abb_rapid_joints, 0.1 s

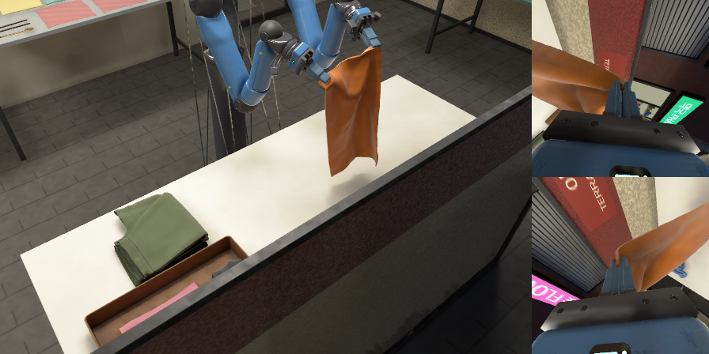R joints -8 21 145 4 -101 -71, 553 -138 496, 88 18 -44, -47 26 -84, 3. L joints -16 30 136 4 -95 -91, 591 49 554, 89 -33 -32, 30 -11 95, 6. Torso joints 757. Base. Camera 1312 -1109 1246, -52 50 -69, 69 72 0
T_ROB_R: MoveAbsJ [-7.5,20.8,144.8,3.9,-101.5,-70.8], vmax, fine, tool0;
T_ROB_R: g_MoveTo 3.0;
T_ROB_L: MoveAbsJ [-16.4,30.1,135.9,4.1,-94.7,-90.9], vmax, fine, tool0;
T_ROB_L: g_MoveTo 6.1;
Set_torso [757.0];
Set_base [0.0,0.0,0.0];

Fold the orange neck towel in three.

T_ROB_R: MoveAbsJ [-10.1,23.0,143.4,-4.0,-100.3,-75.9], vmax, fine, tool0;
T_ROB_R: g_MoveTo 0.1;
T_ROB_L: MoveAbsJ [-20.0,30.0,134.7,-4.7,-93.3,-88.9], vmax, fine, tool0;
T_ROB_L: g_MoveTo 7.6;
Set_base [0.0,-0.1,0.0];
